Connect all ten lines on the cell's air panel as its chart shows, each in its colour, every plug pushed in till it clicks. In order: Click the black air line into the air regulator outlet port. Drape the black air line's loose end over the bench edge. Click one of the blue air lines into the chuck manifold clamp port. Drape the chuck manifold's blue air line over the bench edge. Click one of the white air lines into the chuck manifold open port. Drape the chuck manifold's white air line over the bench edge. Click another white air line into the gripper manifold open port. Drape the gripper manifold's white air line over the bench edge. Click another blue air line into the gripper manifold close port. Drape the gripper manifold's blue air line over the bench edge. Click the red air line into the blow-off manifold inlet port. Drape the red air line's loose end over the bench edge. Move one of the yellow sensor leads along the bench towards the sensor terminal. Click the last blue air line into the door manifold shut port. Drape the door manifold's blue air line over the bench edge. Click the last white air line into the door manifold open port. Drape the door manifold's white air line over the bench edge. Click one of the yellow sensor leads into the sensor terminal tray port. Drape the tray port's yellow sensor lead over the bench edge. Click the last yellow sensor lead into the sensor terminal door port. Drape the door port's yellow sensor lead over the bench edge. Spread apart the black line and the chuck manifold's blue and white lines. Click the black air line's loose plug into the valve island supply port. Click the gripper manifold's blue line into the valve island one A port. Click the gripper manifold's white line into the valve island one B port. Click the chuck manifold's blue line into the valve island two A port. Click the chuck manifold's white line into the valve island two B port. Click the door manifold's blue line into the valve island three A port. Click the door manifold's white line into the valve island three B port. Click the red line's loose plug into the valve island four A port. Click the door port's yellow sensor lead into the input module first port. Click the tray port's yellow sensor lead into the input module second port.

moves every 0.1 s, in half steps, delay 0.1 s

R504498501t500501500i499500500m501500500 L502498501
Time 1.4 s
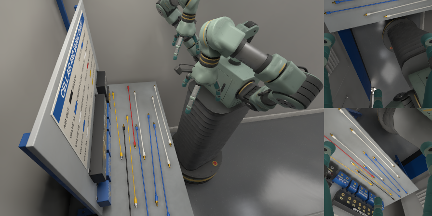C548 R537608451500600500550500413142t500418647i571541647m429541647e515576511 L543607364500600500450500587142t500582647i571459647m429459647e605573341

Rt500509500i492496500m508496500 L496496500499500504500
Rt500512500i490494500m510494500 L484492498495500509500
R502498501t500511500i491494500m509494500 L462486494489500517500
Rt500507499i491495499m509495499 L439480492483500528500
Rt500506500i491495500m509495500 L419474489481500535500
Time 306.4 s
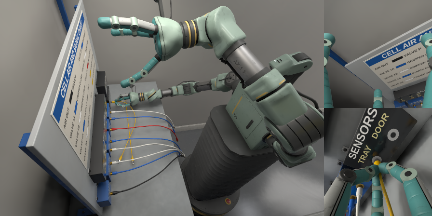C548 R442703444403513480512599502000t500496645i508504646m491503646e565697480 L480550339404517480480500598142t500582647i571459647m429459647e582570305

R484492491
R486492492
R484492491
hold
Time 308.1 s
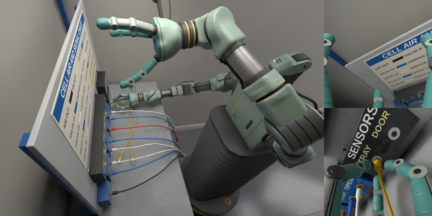C548 R441704443403512480512599502024t500480647i518510647m483510646e565697479 L480550338404517480480500598142t500582647i571459647m429459647e582569305

Rt500501500
Rt500501500
hold
hold
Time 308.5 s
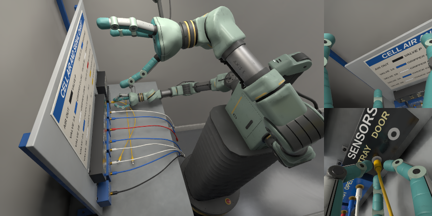C548 R441704443403512480512599502022t500481647i517510647m484509647e565697479 L480550339404517480480500598142t500582647i571459647m429459647e582569305

R506496498500504496500
R510498498500510488500
R516498501499518480500
R520500501499524472500e491504484
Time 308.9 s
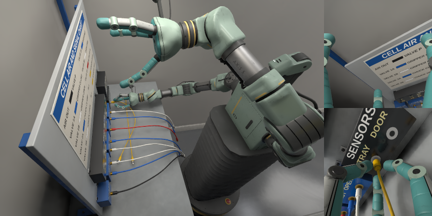C548 R442704443403518484518598501022t500481647i517510647m484509647e565697479 L480550339404517480480500598142t500582647i571459647m429459647e582569305

R520502503499528468500
R518504503501528466500
R514504504501528466500
R512504504501528466500
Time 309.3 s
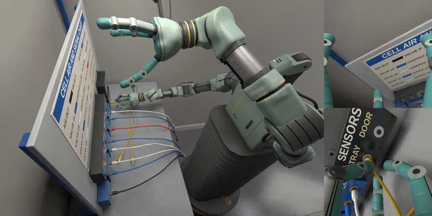C548 R445706445407536500536593497022t500481647i517510647m484509647e562698475 L480550338404517480480500598142t500582647i571459647m429459647e582569305

R512504504499528466500
R512504506501528466500
R510504506501524472500
R508502504501520478500
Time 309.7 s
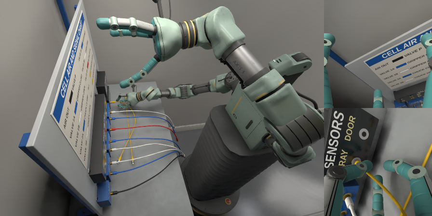C548 R447708446417554514553584489022t500481647i517510647m484509647e557697468 L479550338404518480480500598142t500582647i571459647m429459647e582569305

R506498502500512486500
hold
hold
Rt500505500i496498500m504498500
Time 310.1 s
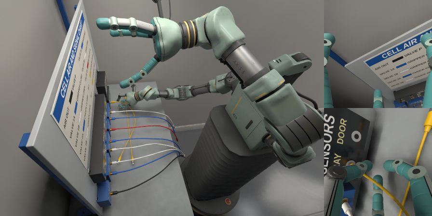C548 R448708447421559518557581487022t500481647i517510647m484509647e554696465 L480550338404517480480500598142t500582647i571459647m429459647e582569305

Rm505497500
Rt500505500i496498500m505497500
Rt500505500i496497500m505497500
Rt500505500i496497500m505497500
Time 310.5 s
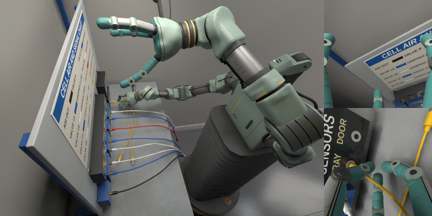C548 R448708447421559518557581487011t500487647i512507647m489506647e554696465 L480550339404517480480500598142t500582647i571459647m429459647e582569305

Rt500505500i495497500m505497500
Rt500505500i495498500m505497500
Rt500505500i495497500m505497500
R504496500t500503499i497498499m502499499
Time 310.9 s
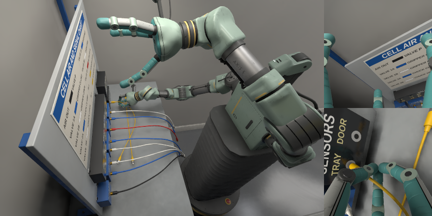C548 R448708447421559518557581487000t500492648i508505647m493504648e554696465 L480550339404517480480500598142t500582647i571459647m429459647e582569305

R508486500t500506498i494496497m507496496
R516474505500498500500t500506497i493496496m508495495
R526450509500496500500m507495496
R537430515500494500500
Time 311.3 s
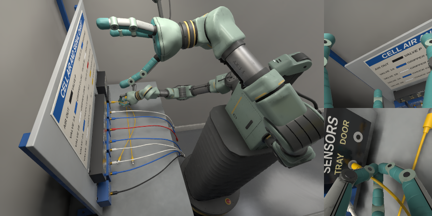C548 R449705447421559517557581487000t500493647i507504647m494504648e555696467 L479550338404518480480500598142t500582647i571459647m429459647e582569305

R547404520500492500500t500518489i478487484m523486483e503484530
R557388522498490500500t500531477i464479465m537478463e499478532
R561378524498490500500t500537468i459476451m543475448e495470534
R563374524498490500500t500536469m542475449e491462536
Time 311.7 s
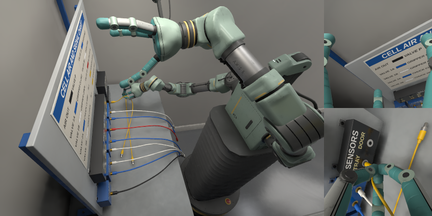C548 R458688451420559513558581489000t500495646i505504646m495504647e555693473 L479550339404518480480500598142t500582647i571459647m429459647e582569305

R565378524500490500500i460476452e489458534
R569388522500490498500
R581412523498494492500
R595436523498498486500
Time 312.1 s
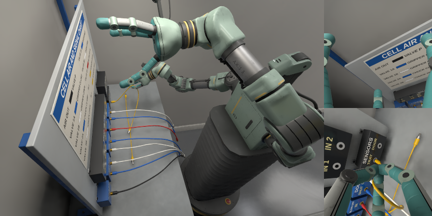C548 R469670455420560508559580492000t500496646i505504646m495504647e554685479 L479550338404518480480500598142t500582647i571459647m429459647e582569305

R609468524499502480500
R617492522499504474500
R625512522499506470500e556406614
R627524520497508468500
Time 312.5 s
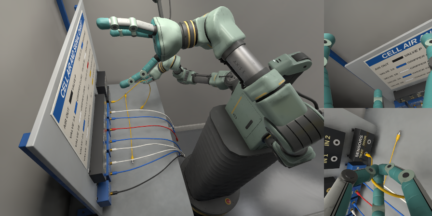C548 R488667459428569510569572491000t500496646i505504646m496504647e560674495 L480550339404517480480500598142t500582647i571459647m429459647e582569305

R625534520497510466500
R619542518495510464500
R606554516493510462500
R590568513491510460500
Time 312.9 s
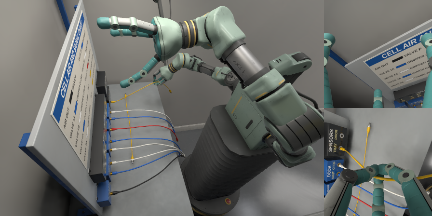C548 R509675463444582512581557485000t500496646i505504646m495504647e572658510 L480550339404517480480500598142t500582647i571459647m429459647e582569305

R572584509487510458500e537494521
R560596508486510455500e530514511
R554604506484512455500e526526505
R550606508486512455500e522530503
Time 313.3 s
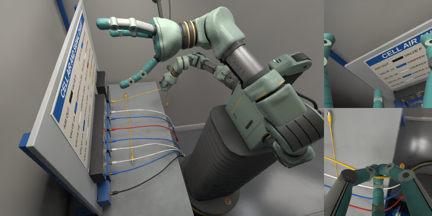C548 R521691465468594508591533476000t500496646i505504646m495504647e579658514 L479550338404518480480500598142t500582647i571459647m429459647e582570305

R546598506487510460500e518528501
R540586503489508466500e512530496
R530562501491506474500e510524498
R522542501493504484500e508522496
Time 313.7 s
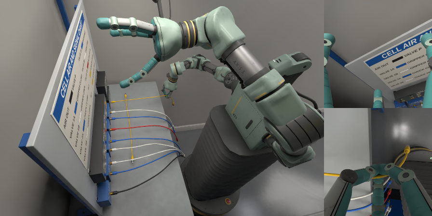C548 R528707465489599502594511469000t500496646i505504646m495504647e582663514 L480550339404517480480500598142t500582647i571459647m429459647e582570305

R512520500496502492500
hold
R504500500
hold
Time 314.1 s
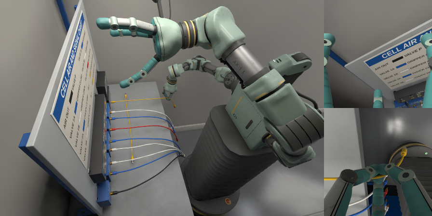C548 R529710466493600500594507468000t500496646i505504646m495504647e583664514 L480550339404517480480500598142t500582647i571459647m429459647e582570305

hold
hold
hold
R504500498498500500500t500529476i465479461m537478459
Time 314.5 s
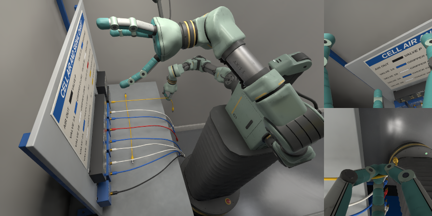C548 R529710466493600500594507468000t500496646i505504646m495504647e583664514 L479550338404517480480500598142t500582647i571459647m429459647e582570305

R504504496496500498500t500506491i487492485m514491484
R504514496494500498500t500479500i515508499m485508498
R504520494490500498500t500473501i524514501m476514500
R502524494488500498500t500475503m472517502
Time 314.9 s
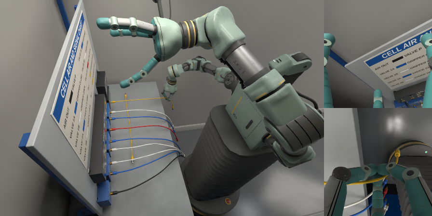C548 R530713465494600497595504468022t500478645i515509644m485508644e584666514 L480550339404517480480500598142t500582647i571459647m429459647e582570305

R502526494486500498500m477514501
R502528494486500498500m485509500
R504528492486500498500t500499500m492506500
R504528492486500498500m498503500
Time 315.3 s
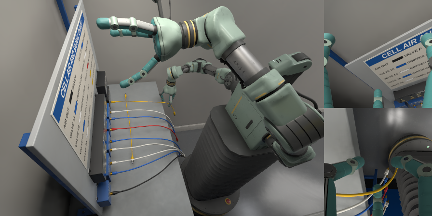C548 R530718464496599488595500467059t500466646i529517646m461522646e587670513 L480550339404517480480500598142t500582647i571459647m429459647e582570305

R504526494486500498500m502500500e514538489
R504528494486500498500m506497501
R504526494488500498500m508495501
R504512494488500500500
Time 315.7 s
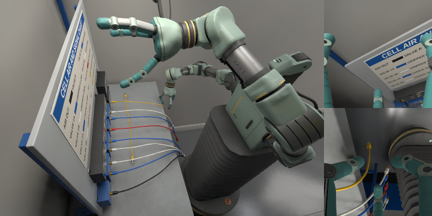C548 R530723463498598480595495468055t500467646i529517646m466520647e590676512 L480550339404517480480500598142t500582647i571459647m429459647e582570305

R502492494490500500500m505497500
R502458494492500498500t500498501
R500422496t500498501
R502392498
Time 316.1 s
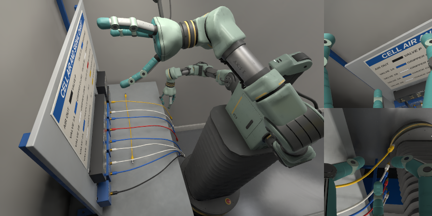C548 R530718462499597475594493468052t500466647i529517646m470518647e590672513 L479550339404518480480500598142t500582647i571459647m429459647e582570305

R504380498e477414523
R504376500t500501500e477416517
R504382500e476428509
R504404500
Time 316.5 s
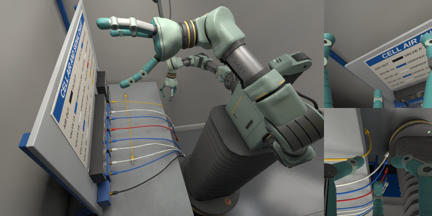C548 R530698462498597476594493468052t500466647i529517646m471517647e586657517 L480550338404517480480500598142t500582647i571459647m429459647e582569305

R504432500
R502462500
R502482500
hold
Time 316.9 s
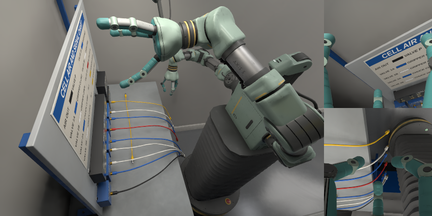C548 R530689462499597475594493468052t500466647i529517646m471517647e585652517 L479550339404517480480500598142t500582647i571459647m429459647e582570305

hold
hold
hold
R504498498
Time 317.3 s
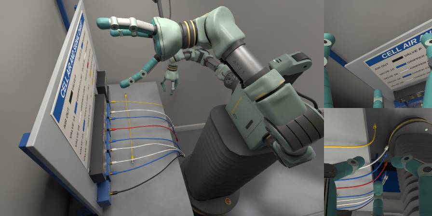C548 R530689462499597475594493468052t500466647i529517646m471517647e585652517 L480550339404517480480500598142t500582647i571459647m429459647e582570305

R504500498
hold
hold
hold
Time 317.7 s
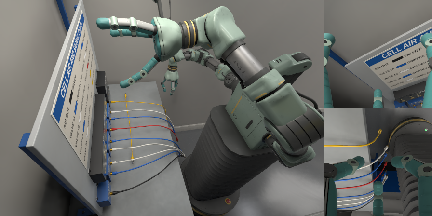C548 R530689462499597475594493468052t500466647i529517646m471517647e585652517 L480550339404517480480500598142t500582647i571459647m429459647e582570305

hold
hold
hold
hold
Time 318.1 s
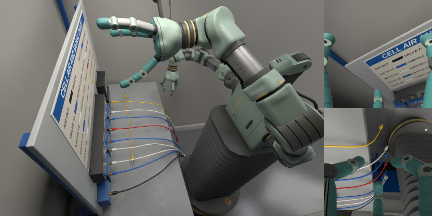C548 R530689462499597475594493468052t500466647i529517646m471517647e585652517 L480550339404517480480500598142t500582647i571459647m429459647e582570305

hold
hold
hold
hold
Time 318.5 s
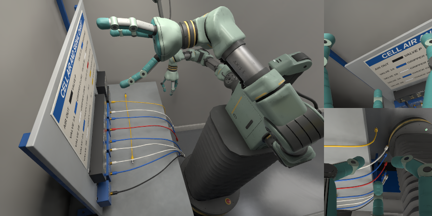C548 R530689462499597475594493468052t500466647i529517646m471517647e585652517 L480550339404517480480500598142t500582647i571459647m429459647e582570305

hold
hold
hold
hold
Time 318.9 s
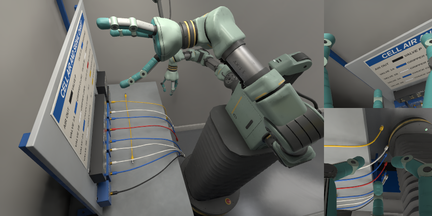C548 R530689462499597475594493468052t500466647i529517646m471517647e585652517 L480550339404517480480500598142t500582647i571459647m429459647e582570305

hold
hold
hold
hold
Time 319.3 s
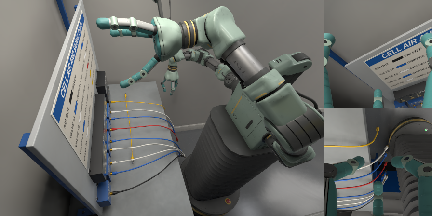C548 R530689462499597475594493468052t500466647i529517646m471517647e585652517 L480550339404517480480500598142t500582647i571459647m429459647e582570305

hold
hold
hold
hold
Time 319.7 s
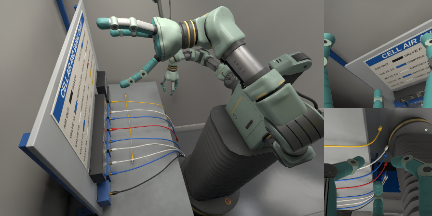C548 R530689462499597475594493468052t500466647i529517646m471517647e585652517 L480550339404517480480500598142t500582647i571459647m429459647e582570305

hold
hold
hold
hold
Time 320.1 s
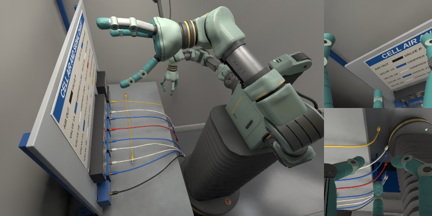C548 R530689462499597475594493468052t500466647i529517646m471517647e585652517 L480550339404517480480500598142t500582647i571459647m429459647e582570305

hold
hold
hold
hold
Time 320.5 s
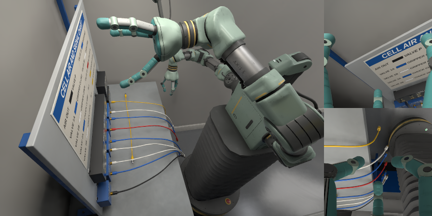C548 R530689462499597475594493468052t500466647i529517646m471517647e585652517 L480550339404517480480500598142t500582647i571459647m429459647e582570305

hold
hold
hold
hold
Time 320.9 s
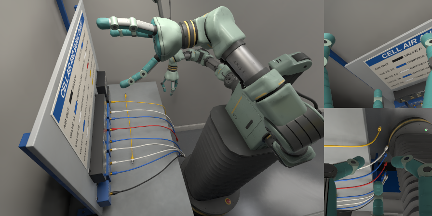C548 R530689462499597475594493468052t500466647i529517646m471517647e585652517 L480550339404517480480500598142t500582647i571459647m429459647e582570305

hold
hold
hold
hold
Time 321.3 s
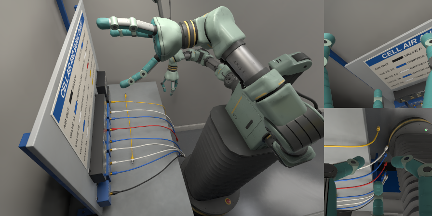C548 R530689462499597475594493468052t500466647i529517646m471517647e585652517 L480550339404517480480500598142t500582647i571459647m429459647e582570305

hold
hold
hold
hold
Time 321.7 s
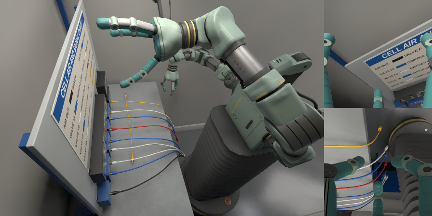C548 R530689462499597475594493468052t500466647i529517646m471517647e585652517 L480550339404517480480500598142t500582647i571459647m429459647e582570305

hold
hold
hold
hold
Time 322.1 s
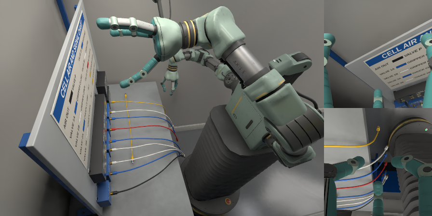C548 R530689462499597475594493468052t500466647i529517646m471517647e585652517 L480550339404517480480500598142t500582647i571459647m429459647e582570305

hold
hold
R494498496502502502500t500506500i496498500m504497500
R480498491506504504500t500513500i490494500m510494500
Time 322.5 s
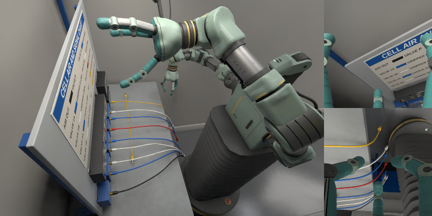C548 R530689462499597475594493468050t500468647i529516646m471517647e584652517 L480550339404517480480500598142t500582647i571459647m429459647e582570305

R457498482512510508500t500513500m510494500
R435498476520516513500t500512500i490494500m511494500
R411498465525520517500t500506500i491495500m505497500
R397498460529524519500t500504500i496498500m505497500
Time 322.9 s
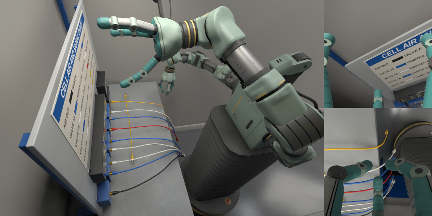C548 R519690459491599485592502460022t500483647i517510647m483510647e573657511 L480550339404517480480500598142t500582647i571459647m429459647e582570305

R391498460529528521500t500502499m502499499
R395500466529532521500t500507497i494497497m508495496
R403502477527536519500t500500499i498499500m502499500
R410506485525538519500t500498501
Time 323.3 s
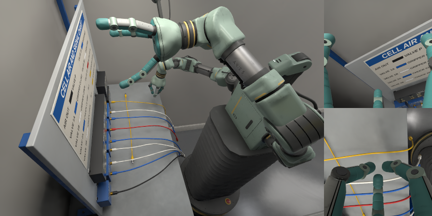C548 R500690453479598505582520446011t500488645i512507645m488507645e557659498 L479550338404518480480500598142t500582647i571459647m429459647e582570305

R414508493523540517500
R418512495523540517500e442494436
R418512495523540515500e442486434
R418512497523540517500e445494428
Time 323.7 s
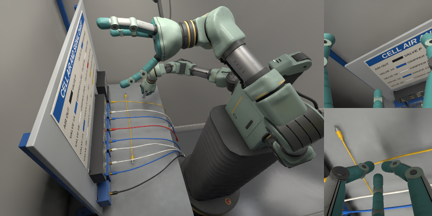C548 R485692453474594524565535432015t500484647i513508647m487508647e546658487 L480550339404517480480500598142t500582647i571459647m429459647e582569305

R418516499523540517500
R418520501525538517500
R418528507527536515500
R420532511529534515500
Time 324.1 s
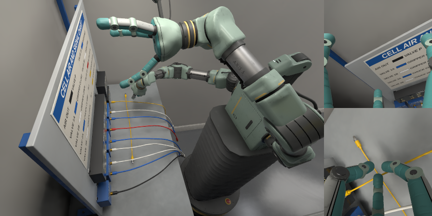C548 R469696454474586544544551426015t500484647i513508647m487508647e537659473 L479550339404517480480500598142t500582647i571459647m429459647e582570305

R427540517530530513500
R437544522528526513500
R455544526524520511500
R469540527518514509500
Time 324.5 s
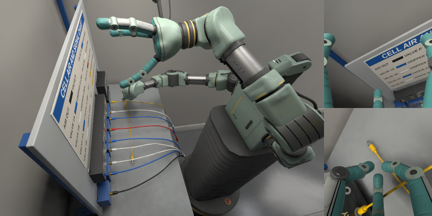C548 R457703458478576561527565429015t500484647i513508647m487508647e532662457 L479550338404518480480500598142t500582647i571459647m429459647e582570305

R485532521510508506500
R495524516506504504500
R502512508
hold
